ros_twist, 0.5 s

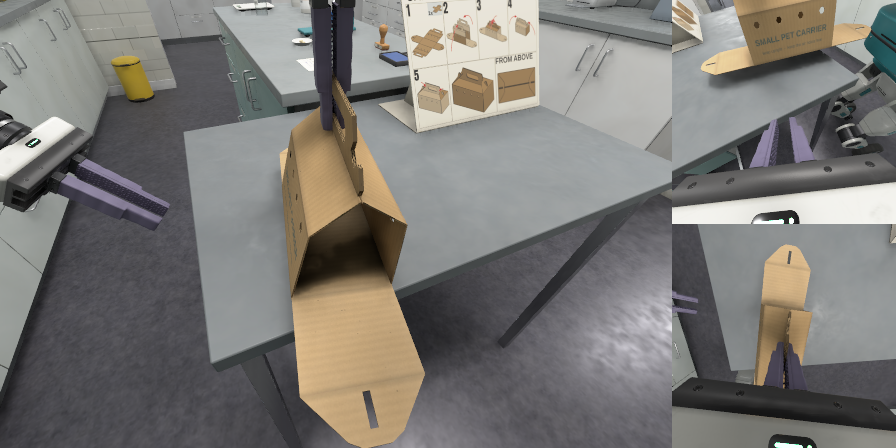R 490 -34 186, 0 0 -100, 9 -100 0, 4. L 504 237 39, -4 -74 -67, -100 6 0, 21. Base. Head -5 44. Camera 151 -7 336, 72 -6 -69, -9 -100 0

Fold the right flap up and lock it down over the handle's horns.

right_twist: {linear: {x: -0.001, y: 0.000, z: 0.001}, angular: {x: 0.01, y: 0.00, z: 1.94}}
right_gripper: {position: 0.000}
left_twist: {linear: {x: 0.000, y: 0.000, z: 0.000}, angular: {x: 0.00, y: 0.00, z: 0.00}}
left_gripper: {position: 0.021}
cmd_vel: {linear: {x: 0.000, y: 0.000}, angular: {z: 0.000}}
head: {pan: 0.00, tilt: 0.00}
